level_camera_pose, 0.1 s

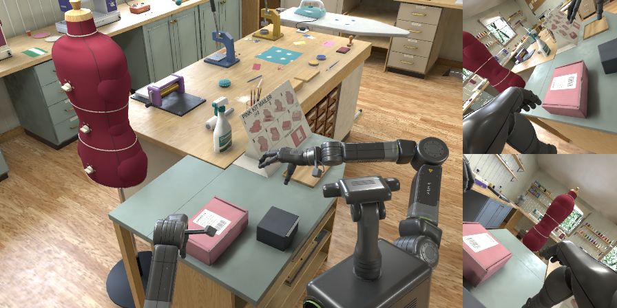R 132 879 1120, -47 87 17, -81 -50 30, 95, tips 15 -9 124, 21 101 126, 4 103 126, -13 103 122, -28 100 105. L -163 896 823, -1 98 18, 7 18 -98, 79, tips 15 1 124, 21 -93 126, 4 -94 125, -13 -95 122, -28 -95 107. Base. Camera 1920, -1 58 82, 100 2 0
R533720530453587517419450530095t500500500i500500500m500500500r500500500l500500500 L459724456499598518507518402079t500500500i500500500m500500500r500500500l500500500 B500500500

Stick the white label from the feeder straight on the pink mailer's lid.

R533720531453587517419450530096i500502500l500502499 L459724455499599517508517402079r500501500l499500500
